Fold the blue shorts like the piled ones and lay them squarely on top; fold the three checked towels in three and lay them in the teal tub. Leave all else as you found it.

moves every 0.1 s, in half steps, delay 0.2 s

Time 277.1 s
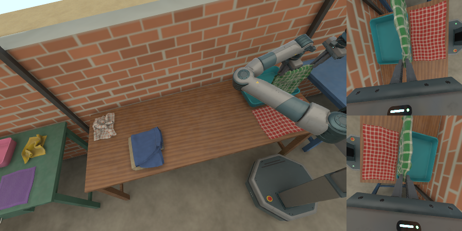C556 R710705469482597517480480596011e807636455 L655705455508597523526520406011e575662407

R498498511 L498498511
R499500525 L499500525
R498502543 L498502543
R497504556 L497504556
R496506565 L495508564
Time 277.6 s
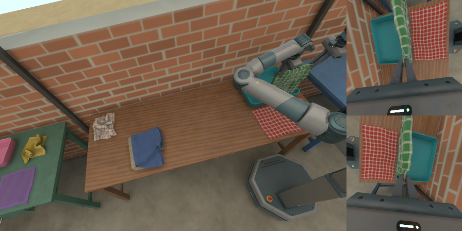C556 R710705472482597517480480596011e807637455 L654705459508597523526520405011e575662408

R494510569 L492510568
R494514566 L494514566
R493516559 L492516560
R493520551e479514511 L493520551503500499500
R492524544 L492526544
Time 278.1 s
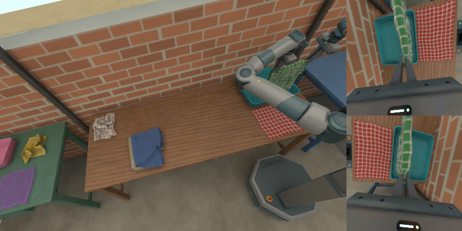C556 R708708487482597516480480596011e804641457 L653708473508597523526520405011e579664411

R492532537 L493534535
R493544531 L492546530
R495558525 L495556525
R494568522 L496566523
R494570522 L496570523
